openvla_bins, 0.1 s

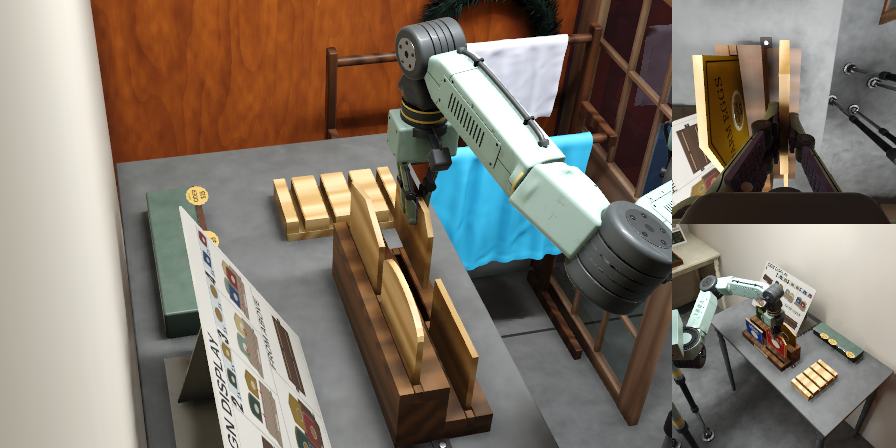R 112 -26 1377, -3 79 62, 97 -12 20, 7. Base. Camera 1006, 2 -79 -62

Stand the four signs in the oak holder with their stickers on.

129 134 131 128 128 128 1 128 128 128
